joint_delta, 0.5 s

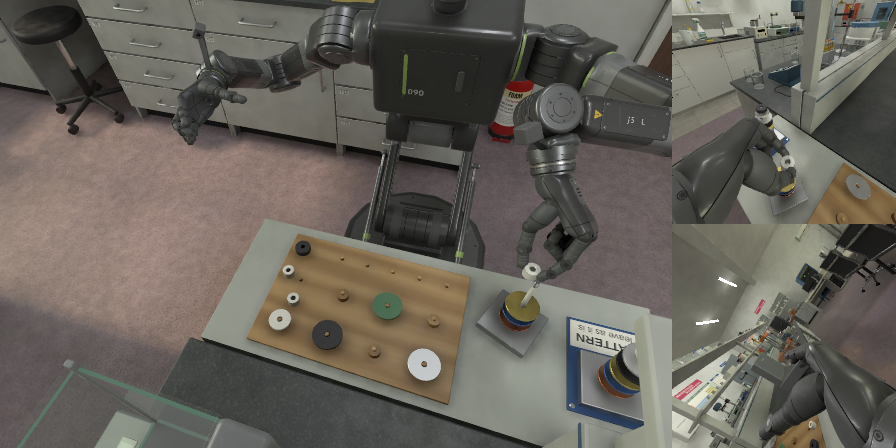R joints -25 40 60 133 111 -33 57, 377 -380 1045, 54 83 15, 83 -55 3, 96, tips 15 -12 123, 21 106 124, 4 106 125, -13 107 122, -28 104 102. L joints 106 49 -78 124 52 -105 135, 536 203 978, 48 -27 -83, -51 -86 -2, 8, tips 15 -30 124, 16 -60 125, 7 -45 63, -10 -42 56, -22 -41 51. Torso joints 172. Base. Camera 925 40 1513, -58 -21 -78, -28 96 -5

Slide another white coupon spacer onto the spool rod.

R500500500500500500501500 L490519499502490504499492t501490497i502510496m500500500r500500501l501501501 B500500500
